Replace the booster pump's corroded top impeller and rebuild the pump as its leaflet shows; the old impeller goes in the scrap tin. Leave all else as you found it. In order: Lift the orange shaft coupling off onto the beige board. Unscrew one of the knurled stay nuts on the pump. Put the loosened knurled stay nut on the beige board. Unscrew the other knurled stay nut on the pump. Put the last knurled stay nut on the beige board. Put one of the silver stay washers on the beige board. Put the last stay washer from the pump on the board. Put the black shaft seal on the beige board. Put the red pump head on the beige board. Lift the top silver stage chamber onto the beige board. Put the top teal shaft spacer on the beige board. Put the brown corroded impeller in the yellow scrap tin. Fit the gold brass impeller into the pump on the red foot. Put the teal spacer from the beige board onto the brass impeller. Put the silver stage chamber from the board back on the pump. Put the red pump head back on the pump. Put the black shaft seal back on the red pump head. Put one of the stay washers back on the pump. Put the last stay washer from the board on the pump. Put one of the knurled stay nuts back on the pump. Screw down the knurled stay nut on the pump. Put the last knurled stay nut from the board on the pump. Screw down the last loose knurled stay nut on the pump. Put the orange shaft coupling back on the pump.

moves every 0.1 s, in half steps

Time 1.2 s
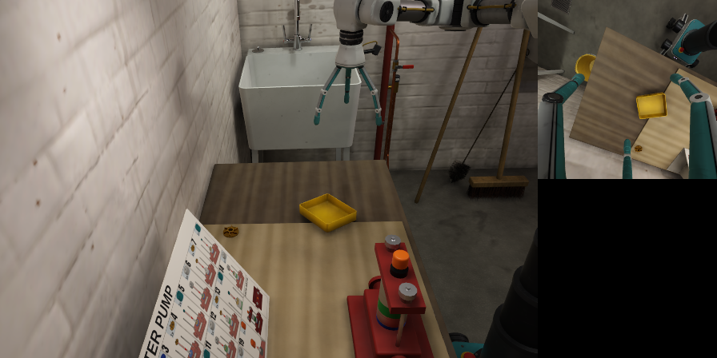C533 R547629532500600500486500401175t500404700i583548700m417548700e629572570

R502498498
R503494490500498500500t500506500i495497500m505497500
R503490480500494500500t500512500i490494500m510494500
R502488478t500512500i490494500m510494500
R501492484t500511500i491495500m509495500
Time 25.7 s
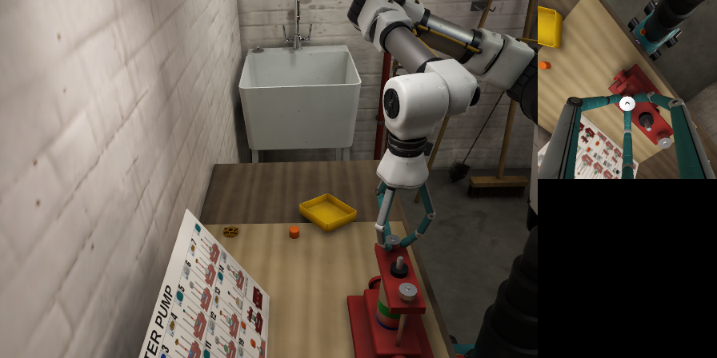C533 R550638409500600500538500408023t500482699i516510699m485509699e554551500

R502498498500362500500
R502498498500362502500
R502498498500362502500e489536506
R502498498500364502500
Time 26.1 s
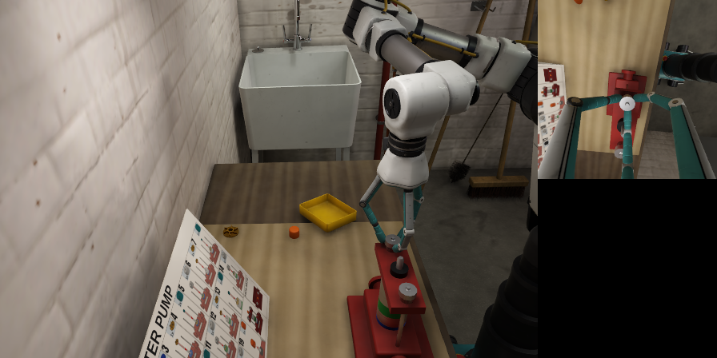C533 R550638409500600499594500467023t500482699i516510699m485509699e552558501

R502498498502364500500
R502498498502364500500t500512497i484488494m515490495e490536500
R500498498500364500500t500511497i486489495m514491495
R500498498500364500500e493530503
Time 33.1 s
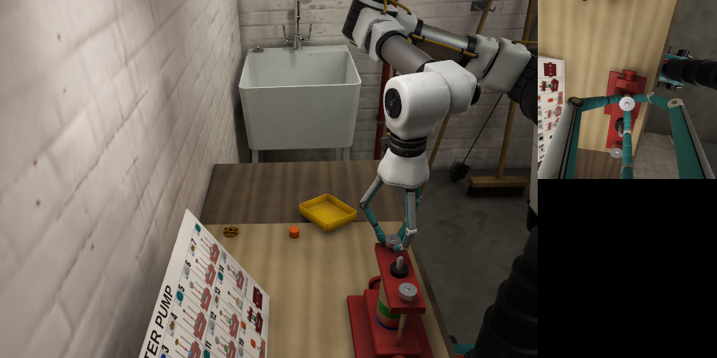C533 R550638409500600500596500473023t500482699i515510699m484509699e551559500

R502496498500362500500
R502496498500362500500
R503498496500362500500e492532501
R503496496500362500500
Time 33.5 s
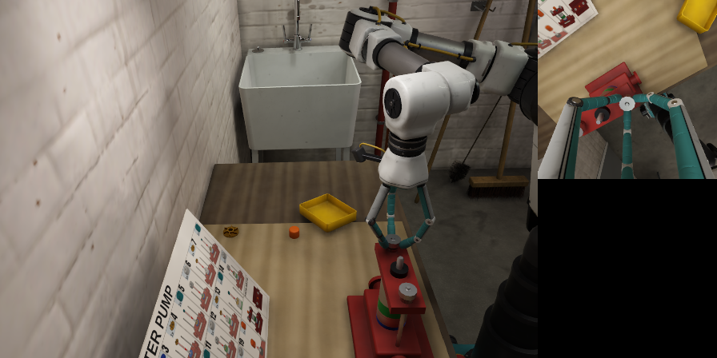C533 R550638409500600500584500554023t500482699i515510699m484509699e550565501

R503496496500366500500
R503496496500386500500e493526505
R503498496500412500500
R503496496500448500500
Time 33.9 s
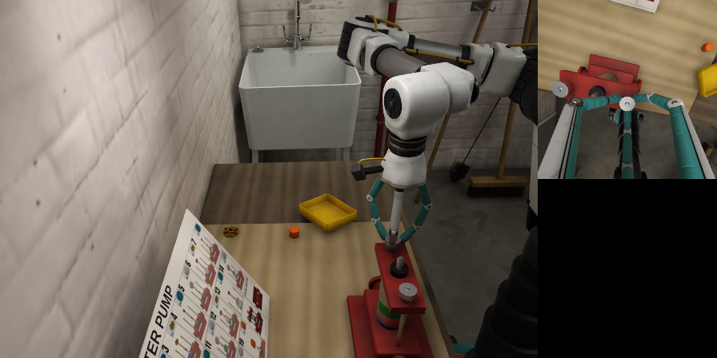C533 R550638409500600500528500596023t500482699i515510699m484509699e549569500

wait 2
Ri486487494m514491495
hold
Rt500509497i489490495m510493496
Rt500503499i496497499m504498499
R503498496500504500500t500499500i501500500m500501500
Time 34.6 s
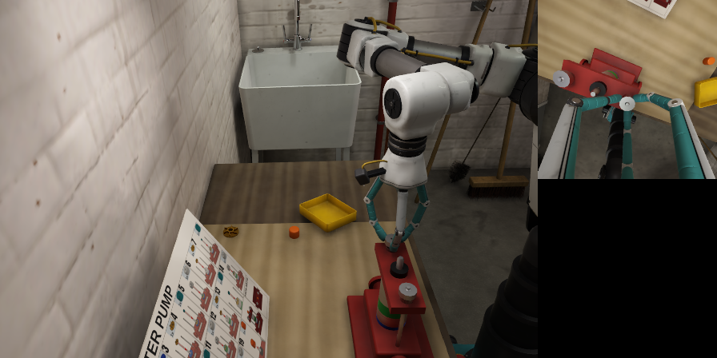C533 R550638409500600500518500598024t500482699i515510700m484510699e548570500

R503498496500510500500t500499500i501500500m499501500
R502498498500524500500t500498500i501500500m498500500
R500498498500554500500t500497500i501501500m498500500
R500498498500586502500t500497500i502501500m497501500e505480505
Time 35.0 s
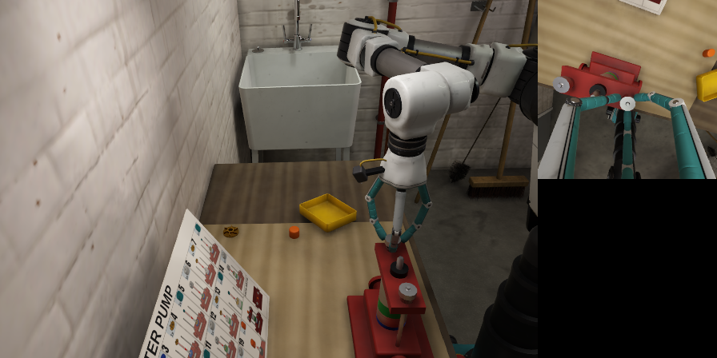C533 R550638409500600500532500595029t500479699i518511700m482511699e549569500

R502498498500614502500i503501500
R502498498500630500500t500499500e509468507
R502498498500638500500t500499500
R500498498500642500500m499500500
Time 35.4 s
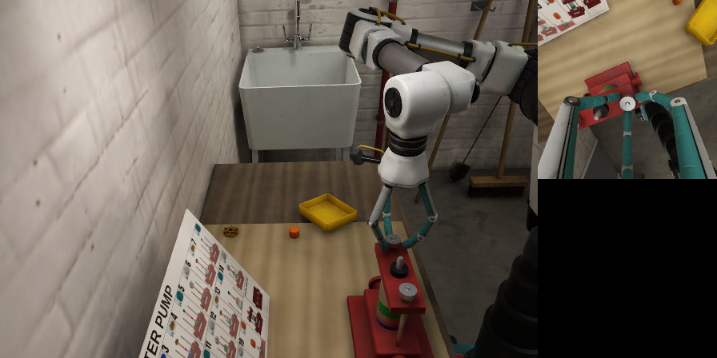C533 R550638409500600500587500548034t500477699i520512700m480512699e550564501

R502500498500642500500t500499500e510466502
R502498498500642500500
R502498498500642500500
R502498498500642500500e512464500
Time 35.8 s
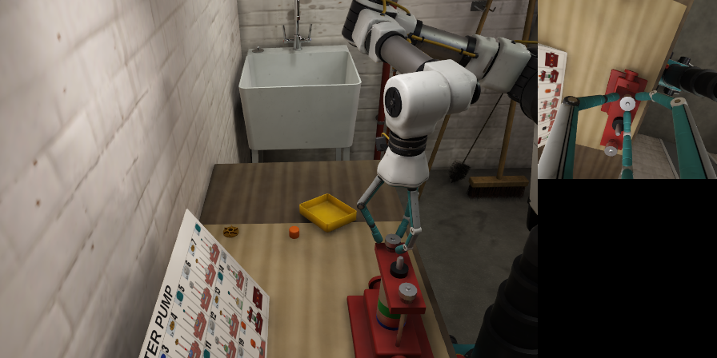C533 R550638409500600500594500465035t500476699i520512700m479512699e552558501

R502498498500642498500
R502498498500642500500e515460496
R502498498500642500500
R503498496500640500500e517456493
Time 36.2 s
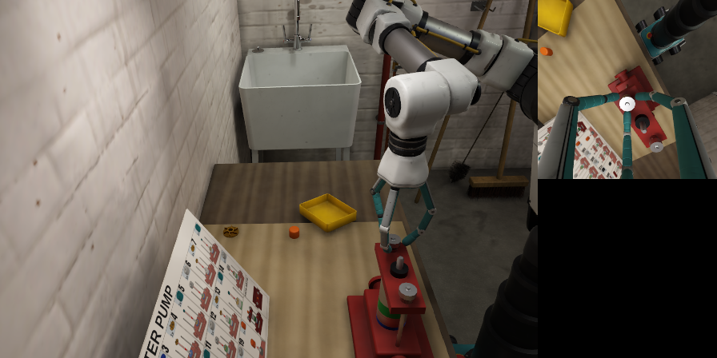C533 R550638409500600500534500406035t500476699i520512700m479512699e554551500

R503498496500640500500
R502498498500642500500e522452491
R502498498500642500500
R502498498500642500500e524452490
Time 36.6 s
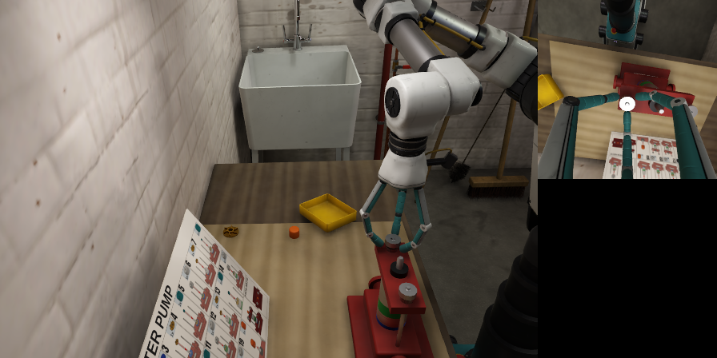C533 R550638409500600500451500413035t500476699i520512700m479512699e558543498

R502498498500642500500
R502498498500642500500e527450484
R500498498500642500500
R500498498500638500500e532448479
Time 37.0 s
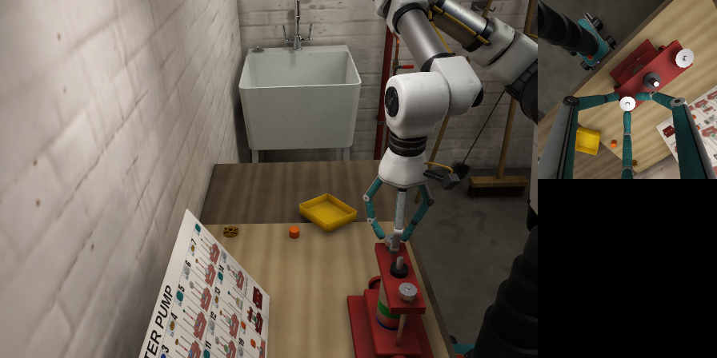C533 R550638409500600500402500481035t500476699i520512700m479512699e562534495

R503498496500616500500
R502498498500588500500
R502498498500550500500
hold
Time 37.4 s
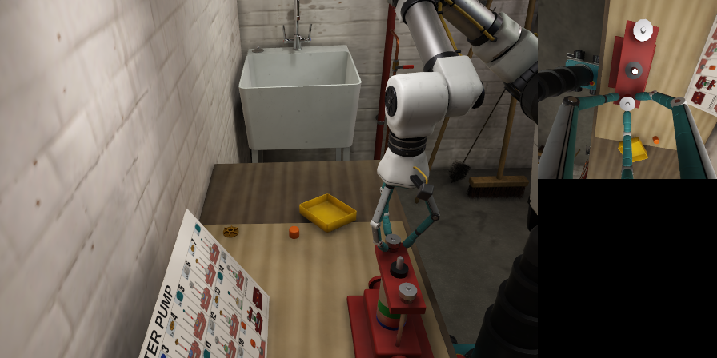C533 R551638409500600500408500539035t500476699i520512700m479512699e566528491

R500498498500506500500
hold
hold
R502498498500498502500t500502500i497498499m502499500
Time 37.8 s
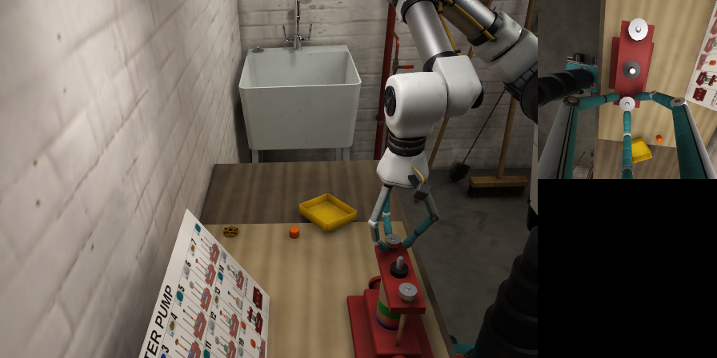C533 R550638409501600500409501541035t500476699i520512700m479512699e566527491

R502498498500494502500t500504500i495497499m504498500
R502498498500490500500i495497500m504498500
R502498498502484500500t500504500i496498500m504498500
R502500498502468500500t500504500i501500500m504498500
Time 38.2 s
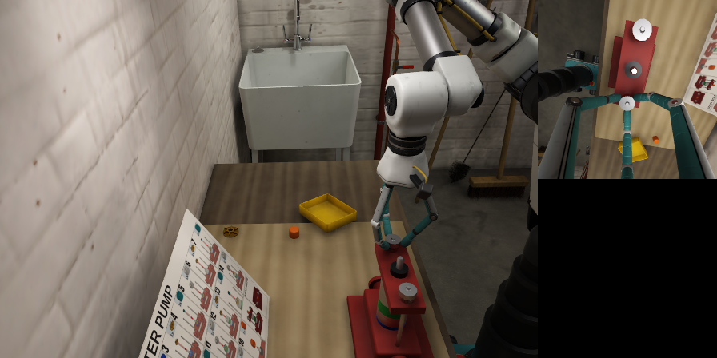C533 R550637409500600500406500535026t500480699i516510700m483510700e566528492

R502500498500448500500t500501500i498498499m502499499e486520510
R503500496500416500500t500504498i491494497m507497497
R502498498500390500500t500507498i486491496m512495496
R503498496500374500500i488491496m510495497e470552524
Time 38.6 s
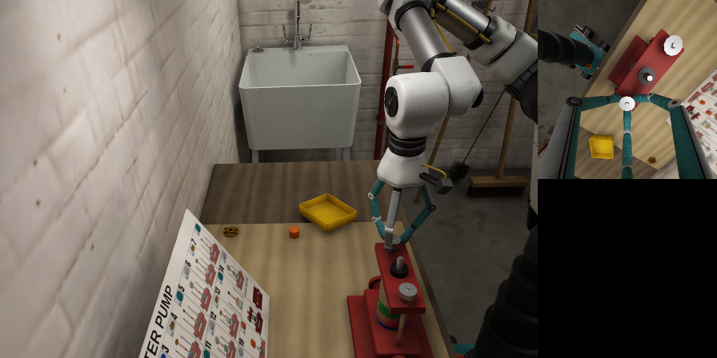C533 R550638409500600500401500483024t500481699i514510700m484509699e563533494

R504498499500368500500t500508498m511495497
R504498499500366500500i490490496e475550520
R504498499500366500500
R502498498500366500500t500508497i488489495m513494496e479544515
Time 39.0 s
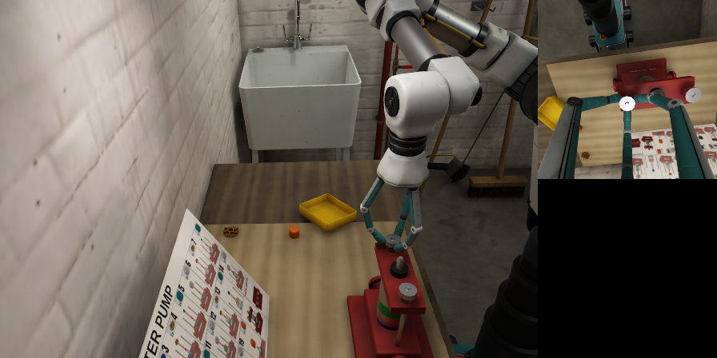C533 R550638409500600499444500417024t500481699i515510700m484509699e558542498

R502498498500366500500t500510497i486488494m514493495
R502498498502366500500i485487494
R502498498502366500500e482542509
R502498498500364500500t500510497i486487494
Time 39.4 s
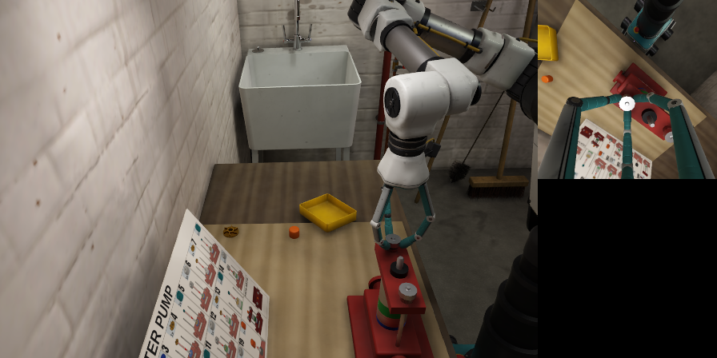C533 R550638409500600500523500403023t500482699i515510700m485509699e555550499

R502498498500364500500e487538508
R502498500500366500500
R502498498500366502500
R502498498500366500500e489536506
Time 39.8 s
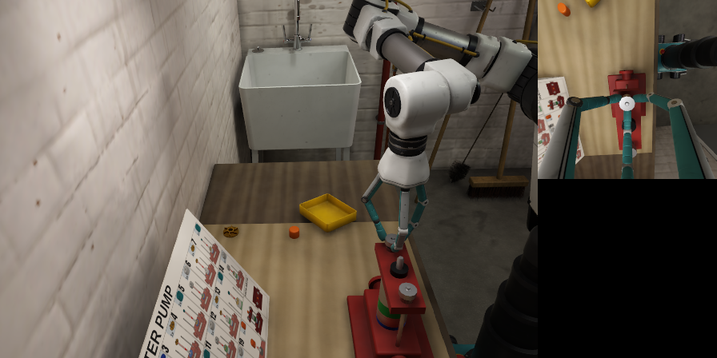C533 R551638409500600500587500450023t500481699i515510700m485509699e552557501

R500498498500366500500
R500498498500366500500
R500498498500366502500e491534503
R500498498500366502500i486486494
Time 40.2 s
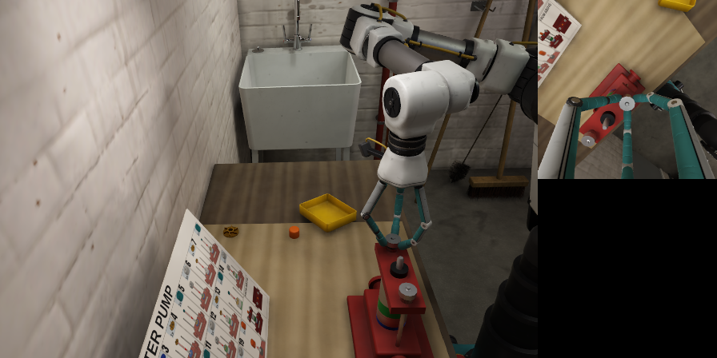C533 R551638409500600500596500529023t500482699i515510700m485509699e550563501

R500496498500366502500
R501498496500366500500e492530499
R501498496500368500500
R501498496500388500500
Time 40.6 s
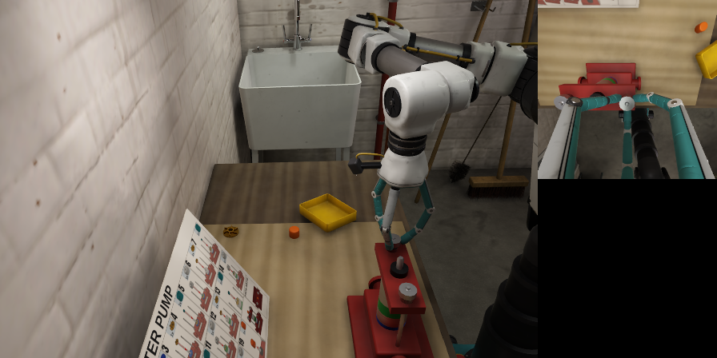C533 R550637409500600500545500589023t500481699i515509700m485509699e549568501

R503498496500414502500
R503498496500450500500
R503498496500476500500
hold
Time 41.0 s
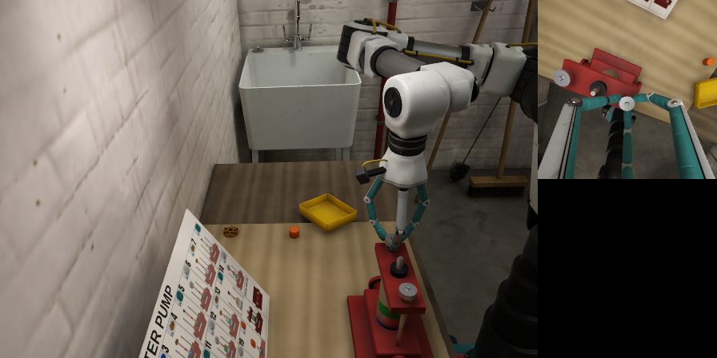C533 R550637409500600500517500599023t500481699i515509700m485509699e548571500

hold
hold
R503498496500502500500t500505498i493493497m507496498
R503498496500504500500t500499500i499500500m500500501
R501498496500512500500i501500500m499500500
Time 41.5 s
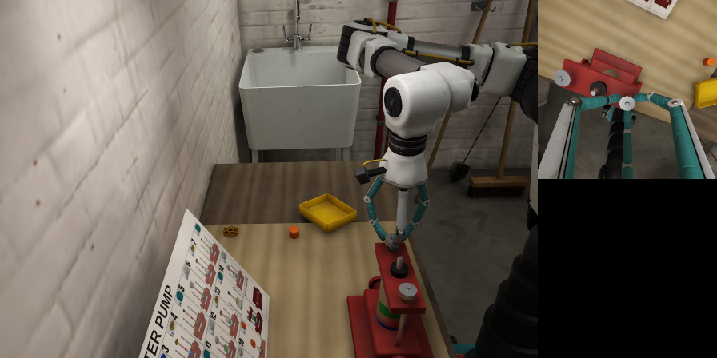C533 R550637409500600500518500598026t500480699i516510700m484510700e548571500

R501498496500524500500t500499500i501500500m499501500e503488507
R503498496500554500500t500498500i502500500m498501499
R502498498500586500500t500497500i502501500
R502500498500614500500t500498500m498500499
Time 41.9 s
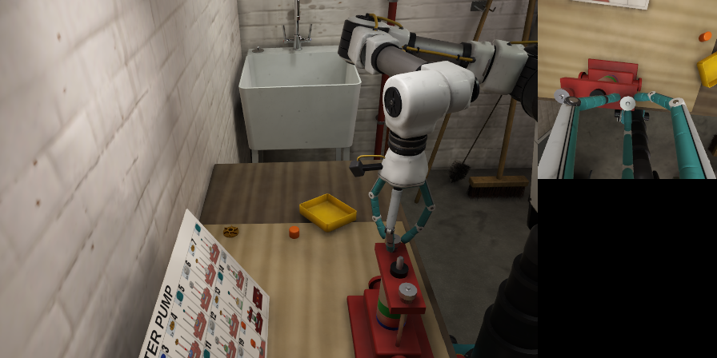C533 R550637409500600500552500586031t500478699i518511700m482511699e549568500

R500500498500630500500e507474505
R502498498502638500500i503501499m498501500
R503496496502640500500t500499501m498500501
R503496496500640500500e510464500
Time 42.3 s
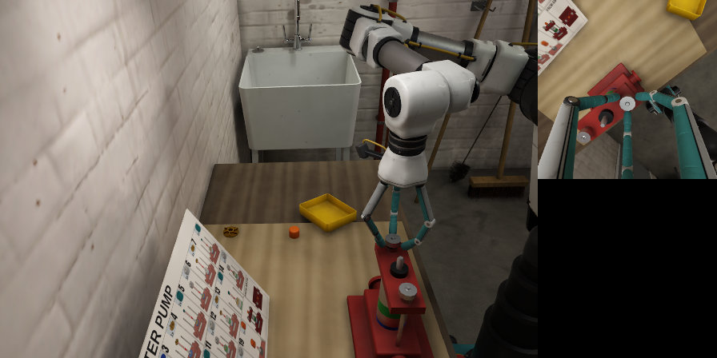C533 R550637409500600500598500519035t500477699i521512699m479512699e550563500

R502498498500642500500t500499501m499500501
R502498498500642500500t500499500
R502500500500642500500e512464500
R502500498500640500500
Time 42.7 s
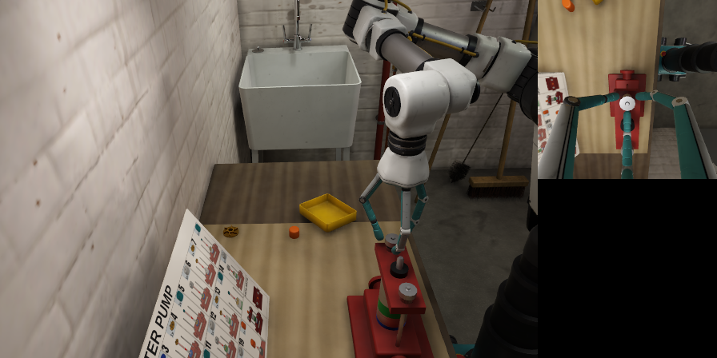C533 R550637409500600500578500438036t500476700i521512699m479512700e552557500

R502498498502642500500
R502498498500642500500e515460494
R501498496500642500500
R500498498500640500500e519456495
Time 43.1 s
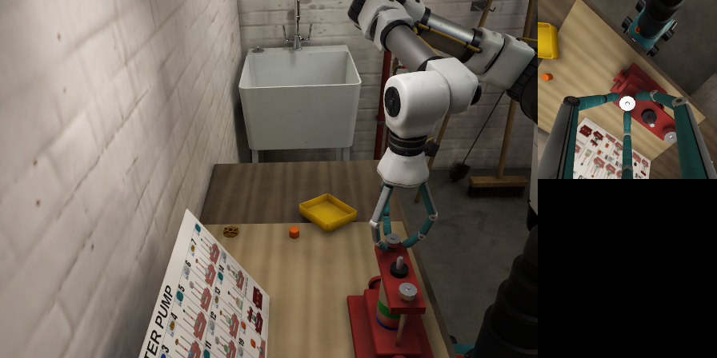C533 R550637409500600500504500400036t500476699i521512699m479512700e555549499

R502498498500640500500
R502498498500642500500e522454491
R503498496500642500500
R502498498500642500500e525452486
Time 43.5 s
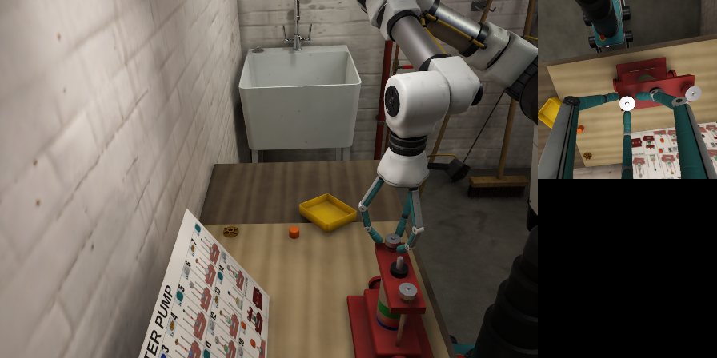C533 R550637409500600500427500432036t500476699i521512699m479512700e558541497

R502498498500642500500
R502498498500642500500e529448482
R502498498500636500500
R502498498500616500500
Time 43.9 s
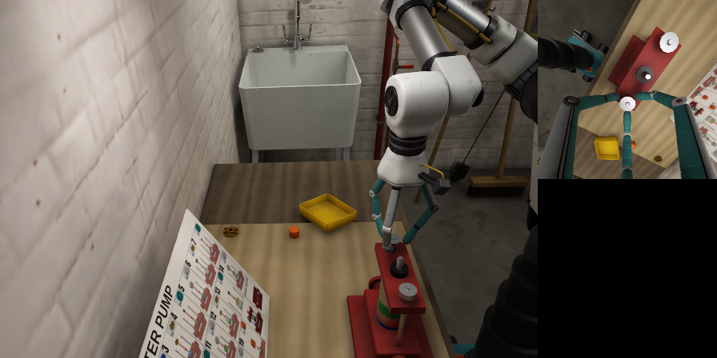C533 R550637409500600500400500500036t500476699i521512699m479512700e563532494

R500498498500588500500e523468485
R500498498500552500500
hold
hold
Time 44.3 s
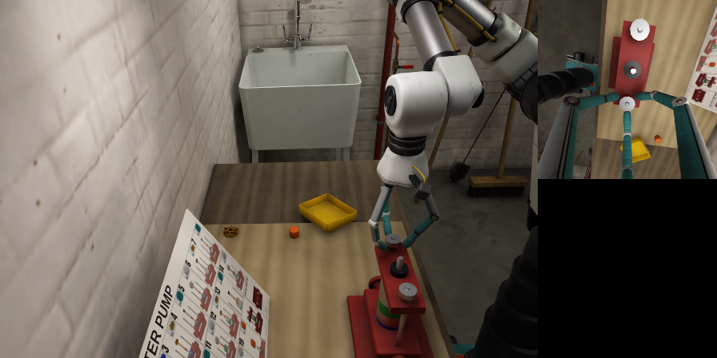C533 R550637409500600500408500540036t500476699i521512699m479512700e566528492

R502498498
hold
Rt500503500i498499501m503499500
R503498496500498500500t500505500i497498501m505497500
R503498496500494500500t500505500i496498500m505497500
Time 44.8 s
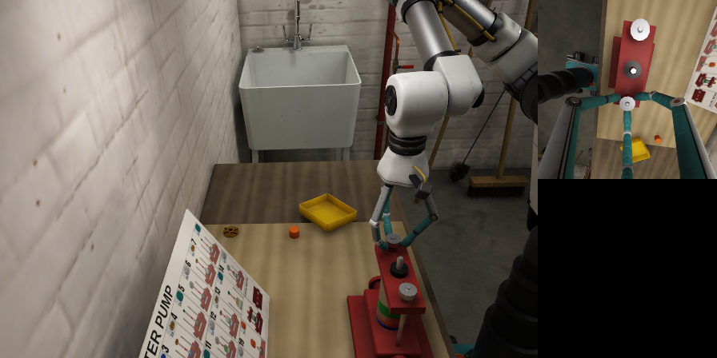C533 R550637409500600500408500539029t500479699i519511700m482510700e566528492

R502498498500490500500t500505500i495497500m505497500
R502498498500484500500t500505500i495497500m501500500
R502498498500468500500t500500499i495497500
R503500496500448500500t500505498i494497497m508496497
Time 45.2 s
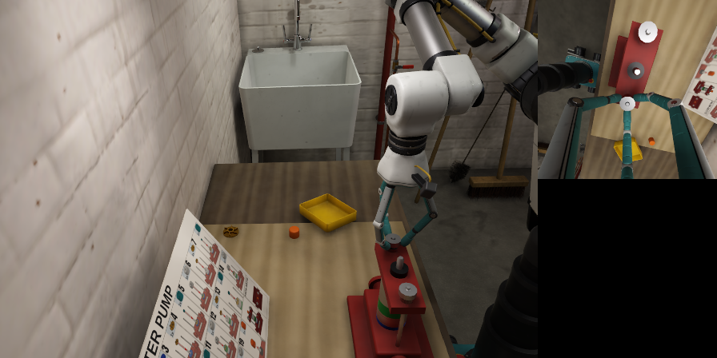C533 R550637409500600500403500526026t500481699i516510700m482510700e565529492

R502500498500416500500t500509497i490493495m514492495e479532517
R502500498500390500500i491491495m514492495
R504498499500374500500m513493496
R504498499500368500500e472550522
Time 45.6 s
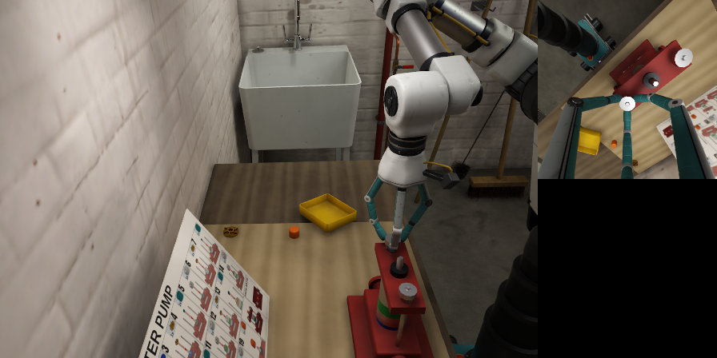C533 R550637409500600500408500462024t500482699i515511699m484509700e561536496

R504498499500368500500
R505498497500366500500t500510497i489490496m514492495
R503498496500366500500t500509497i490490496m513492495e478548513
R502498498500366500500t500510497i489489496m515491495
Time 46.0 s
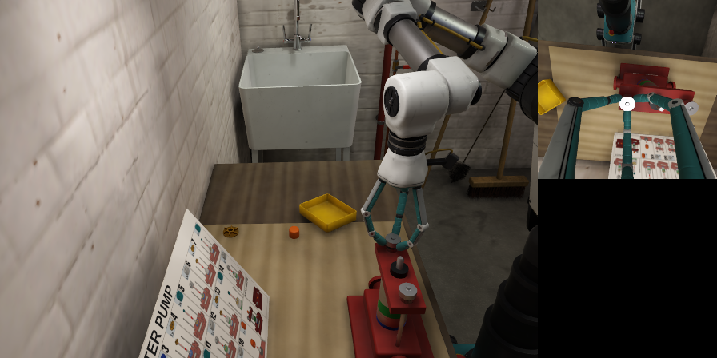C533 R550637409500600500464500407024t500482699i515510699m484509700e557544498

R502498498500366500500t500512497i488488495m517491494e484540512
R504498499500366500500t500508498i491490496m512493496
R504498499500366500500t500509498m513493496
R504498499500366500500m512493496e487538508
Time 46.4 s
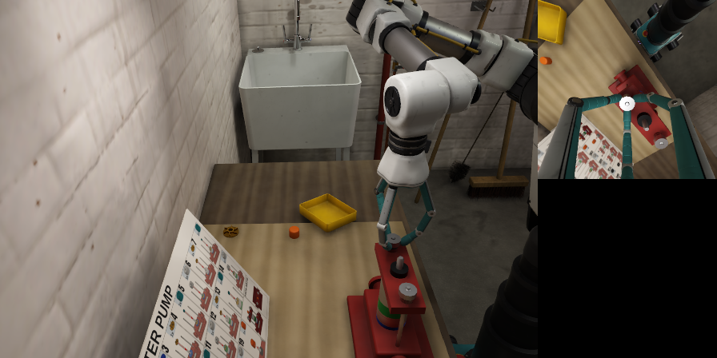C533 R550637409500600500534500406024t500482699i515510699m484509700e554552500

R502498498500366500500t500510497i490490496m514492495
R502498498500366500500t500512496i489489495m516491494
R502498498500368500500t500510497i491489496m514493495e489536506
R502498498500368500500t500509498i492490497m512494496
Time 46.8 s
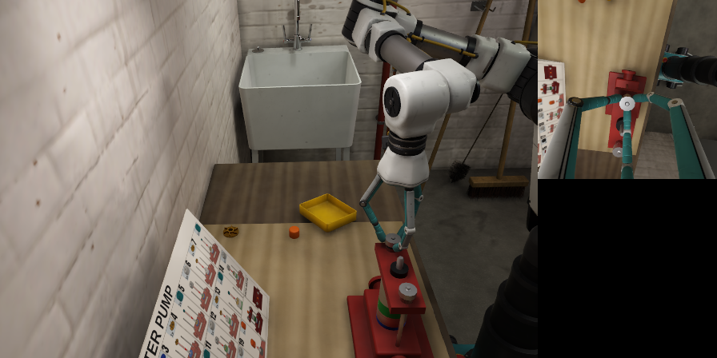C533 R550637409501600500595499469024t500482699i515510699m484509700e552558501

R502498498500366502500i492490496
R502498498500366500500m512493496e491534505
R502498498500366500500m511493496
R502498498500366500500
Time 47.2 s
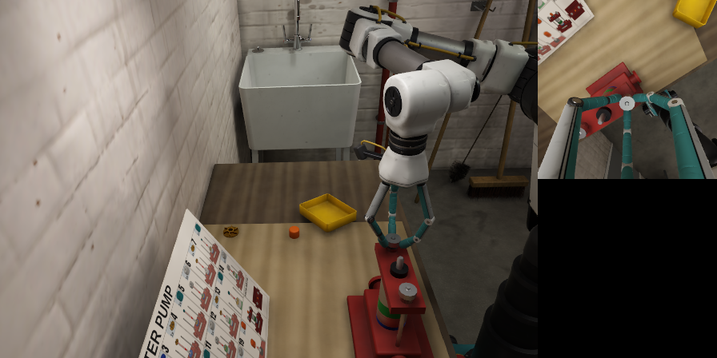C533 R551637409500600500588500548024t500481700i516509699m484509699e550564501

R503496496500366500500e495532505
R502496498500370500500t500511497i489491496m512492496
R501494496500390500500t500513496i487491495m513491495
R501494496500416500500t500514495i485490494m514490494
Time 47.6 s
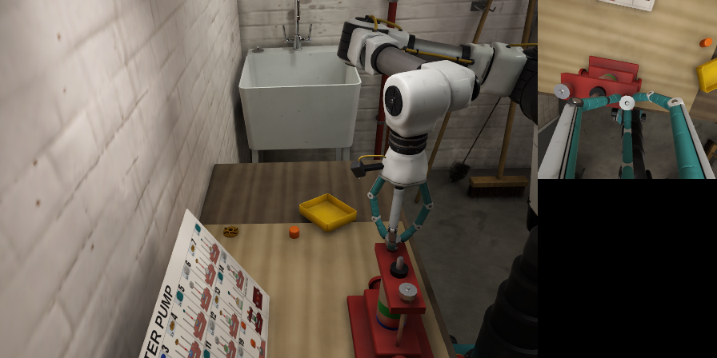C533 R551637409500600500532500595023t500481699i516508699m485509699e549569501

R501494496500450500500
R502496498t500511497i488490495m511490496
Rt500509498i490492497m509492497
R502498498500498502500i490492496
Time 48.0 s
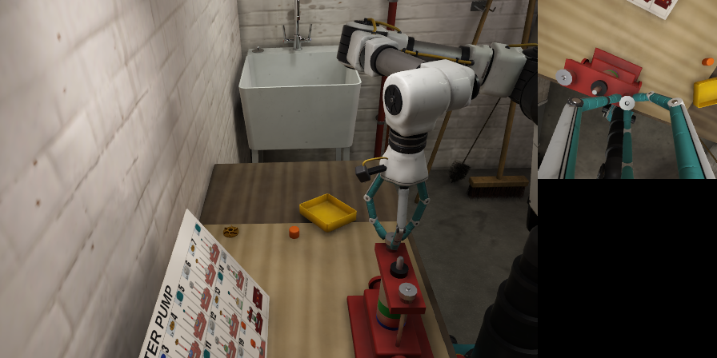C533 R551636409500600500517500599024t500481699i516509699m485509700e548571500

Rt500510497m509492496
hold
R503496496
R503484496t500508498i492493497m508493497
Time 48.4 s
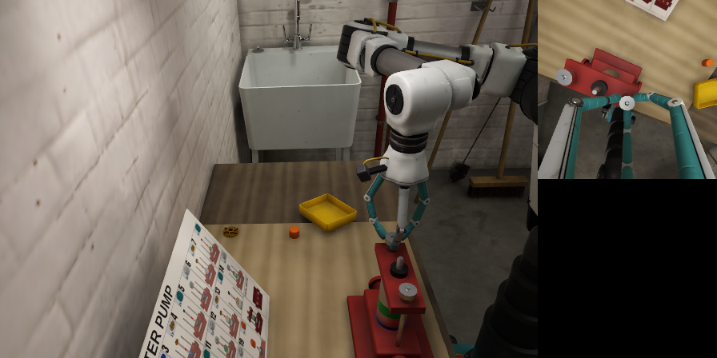C533 R551636409500600500516500599024t500481699i516509699m484509699e548571500

R502468498500502500500i493494497m507493497e504480503
R500452502500508500500e509466507
R494444509500518500500t500507498m506494498
R479452531500536500500t500508497m507493497
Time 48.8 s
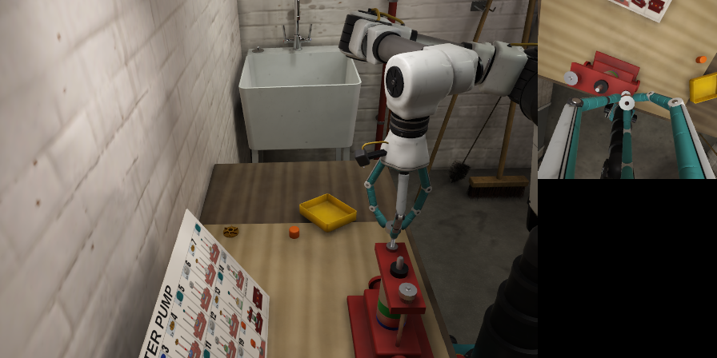C533 R550628410500600500523500597024t500481700i516509699m484508700e550566501

R463470553500556500500t500509497i492493497m508493497
R447498579500582498500t500510497i491492496m509492496
R439522592500602498500i491493497e527508585
R436542595502616500500m509492497e531512588
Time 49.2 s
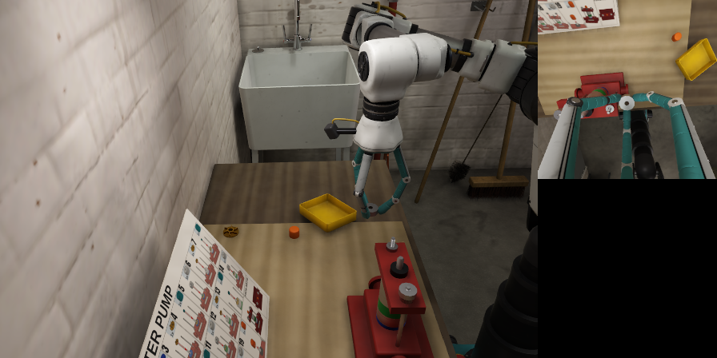C533 R540629424501600499568500574024t500481699i516508699m484508699e553565513

R439552590502622500500e530512578
R445558580502626500500
R450562575502628500500
R453568569502626500500
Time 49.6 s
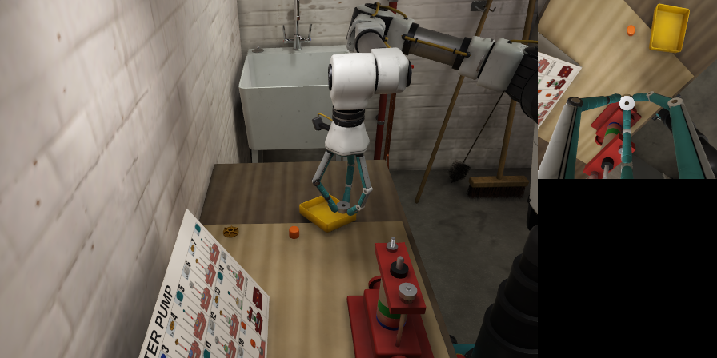C533 R530640439501600500600499506024t500481699i516508699m484508700e558568525

R455572568502626502500e522528550
R455578564502626502500
R458584562502626502500
R460594559500624500500
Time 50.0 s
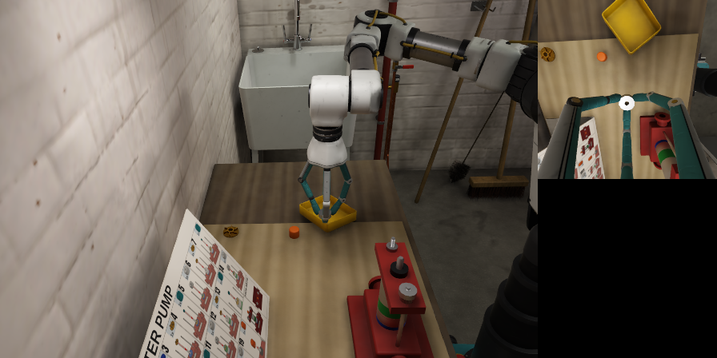C533 R522654451500600500576500435024t500481699i516509699m484508700e561573532

R465606553500620500500e513552530
R473614542500608500500
R481618529502590502500
R492608515502560502500
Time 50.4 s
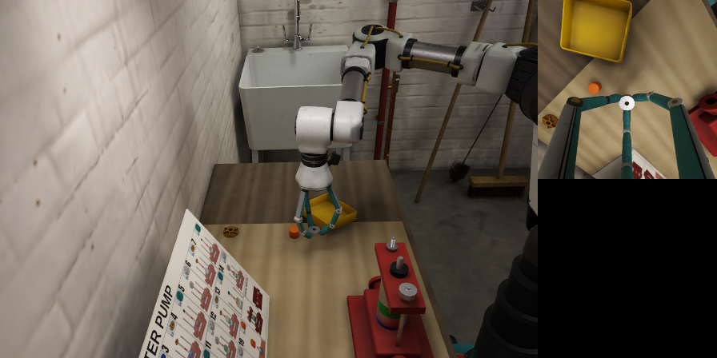C533 R517675459501600500523500403024t500481699i516509699m484508700e563583536

R497592506t500509498i493493497m508494497
R502566498t500508498i494494498m507494498
R502542498t500507498i495495498m505495498
R500520498
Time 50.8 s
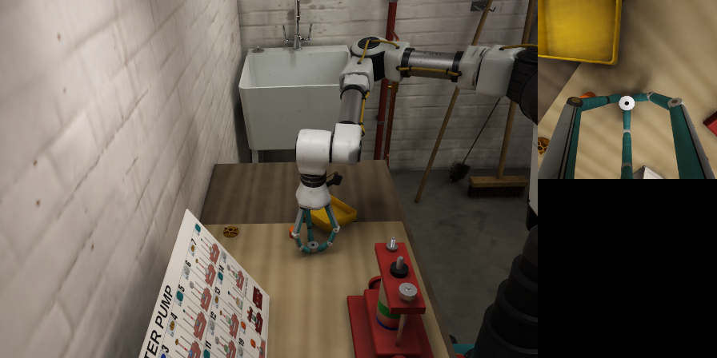C533 R516686459500600500515500401024t500481699i516508699m484508700e562591535

R502506498500500500500t500508498
hold
Ri494494498m507494498
Rt500507498i495494498m506495498
Rt500505499i496496499m504496499
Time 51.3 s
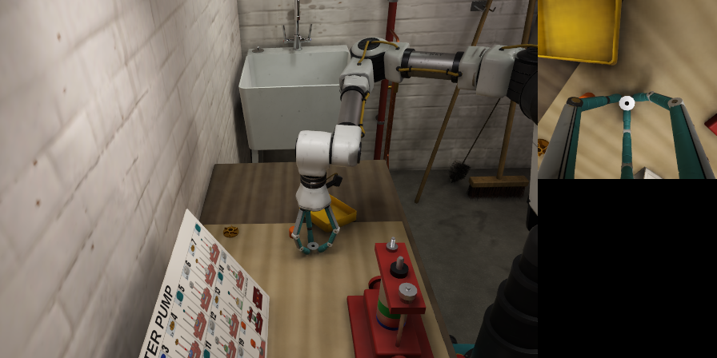C533 R516687459500600500515500401024t500481699i516508699m484508700e562592535

Rt500502500i499499500m501499500
Rt500499500i500501500m499500500
Rt500499500i501501500m499500500
Rt500498500i502501500m498501500
